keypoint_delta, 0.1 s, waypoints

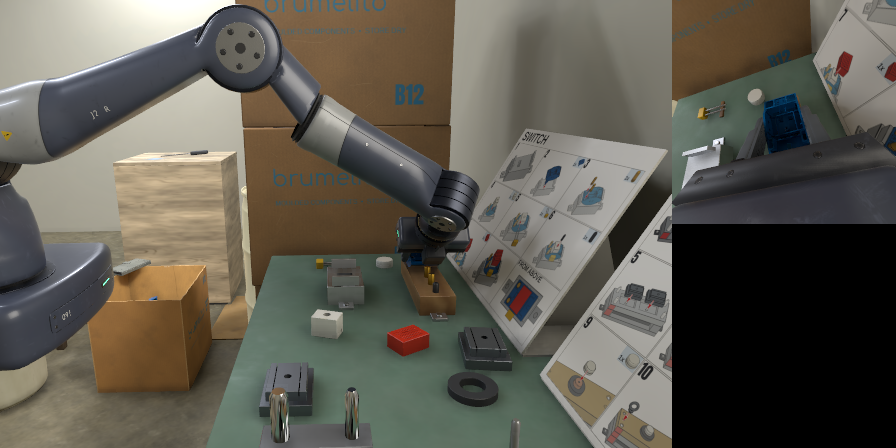R 151 276 856, -3 60 80, 100 2 2, 49. Base. Camera 329, 0 25 97, 100 1 0

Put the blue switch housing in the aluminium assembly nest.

R500493499510498502491498502 B500501500
